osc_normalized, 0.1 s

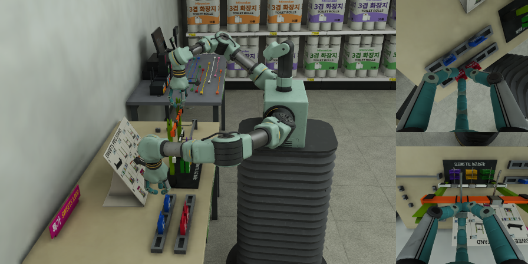R 508 -128 350, 2 0 -100, 45 90 0, 7, tips 0 -6 145, 5 3 146, -19 11 146. L 490 393 211, 2 -31 -95, 6 -95 32, 16, tips 0 16 147, 14 -8 147, -14 -8 147. Base. Camera 117 1583 1052, 16 -89 -44, -99 -16 -3

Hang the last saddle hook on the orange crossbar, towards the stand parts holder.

[0.000, 0.000, 0.000, 0.000, 0.000, 0.000, 0.86, 0.000, 0.000, 0.000, 0.000, 0.000, 0.000, 0.000, 0.000, 0.000, 0.000, 0.000, 0.000, 0.000, 0.000, 0.000, 0.78, 0.000, 0.000, 0.000, 0.000, 0.000, 0.000, 0.000, 0.000, 0.000, 0.000, 0.000, 0.000]
